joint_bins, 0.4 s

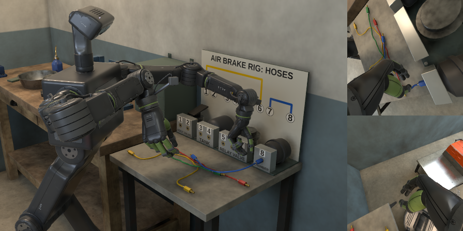R joints 114 51 -92 133 -93 100 -8, 401 -177 289, 37 43 -82, 17 -90 -40, 16, tips 15 31 124, 23 62 125, 6 62 126, -10 40 66, -21 39 60. L joints 85 40 -94 70 -84 84 8, 574 256 96, 48 -30 -82, 80 -25 55, 18, tips 15 -30 124, 23 -62 125, 7 -63 125, -10 -41 65, -22 -39 59. Torso joints 463. Base. Camera 729 -1239 816, -27 89 -36, 96 29 -1

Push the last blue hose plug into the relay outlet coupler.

126 128 126 129 125 126 129 42 128 128 128 128 128 128 128 128 128 128 128 128 128 128 128 150 142 122 186 114 147 129 42 128 128 128 128 128 128 128 128 128 128 129 129 128 128 128 132 128 128 128
